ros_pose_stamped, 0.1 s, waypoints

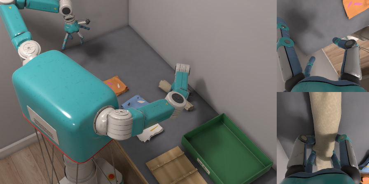R 586 -184 12, 0 2 -100, -58 81 2, 26, tips 0 -19 121, 22 0 121, 0 20 121, -18 0 121. L 386 389 212, 8 -13 -99, 4 -99 13, 69, tips 0 41 123, 97 0 108, 0 -42 123, -96 0 109. Base. Camera -490 -829 1484, 49 43 -76, 67 -74 2
right_pose: {position: {x: 0.5859, y: -0.1842, z: 0.0118}, orientation: {x: -0.305, y: 0.952, z: 0.009, w: 0.003}}
right_gripper: {position: 0.0259}
right_thumb: {thumb_x: 0.0000, thumb_y: -0.0195, thumb_z: 0.1214}
right_index: {index_x: 0.0219, index_y: 0.0000, index_z: 0.1209}
right_middle: {middle_x: 0.0000, middle_y: 0.0198, middle_z: 0.1212}
right_ring: {ring_x: -0.0180, ring_y: 0.0000, ring_z: 0.1209}
left_pose: {position: {x: 0.3864, y: 0.3888, z: 0.2115}, orientation: {x: 0.997, y: 0.024, z: 0.037, w: 0.064}}
left_gripper: {position: 0.0695}
left_thumb: {thumb_x: 0.0000, thumb_y: 0.0413, thumb_z: 0.1232}
left_index: {index_x: 0.0965, index_y: 0.0000, index_z: 0.1082}
left_middle: {middle_x: 0.0000, middle_y: -0.0415, middle_z: 0.1231}
left_ring: {ring_x: -0.0962, ring_y: 0.0000, ring_z: 0.1086}
base: {forward: 0.0000, left: 0.0000, turn_left: 0.000}

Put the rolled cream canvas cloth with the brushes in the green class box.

right_pose: {position: {x: 0.5862, y: -0.1843, z: 0.0139}, orientation: {x: -0.305, y: 0.952, z: 0.009, w: 0.003}}
right_gripper: {position: 0.0120}
right_thumb: {thumb_x: 0.0000, thumb_y: -0.0180, thumb_z: 0.1212}
right_index: {index_x: 0.0211, index_y: 0.0000, index_z: 0.1216}
right_middle: {middle_x: 0.0000, middle_y: 0.0170, middle_z: 0.1210}
right_ring: {ring_x: -0.0155, ring_y: 0.0000, ring_z: 0.1207}
left_pose: {position: {x: 0.3864, y: 0.3884, z: 0.2111}, orientation: {x: 0.997, y: 0.024, z: 0.037, w: 0.064}}
left_gripper: {position: 0.0699}
left_thumb: {thumb_x: 0.0000, thumb_y: 0.0416, thumb_z: 0.1233}
left_index: {index_x: 0.0966, index_y: 0.0000, index_z: 0.1081}
left_middle: {middle_x: 0.0000, middle_y: -0.0421, middle_z: 0.1231}
left_ring: {ring_x: -0.0968, ring_y: 0.0000, ring_z: 0.1083}
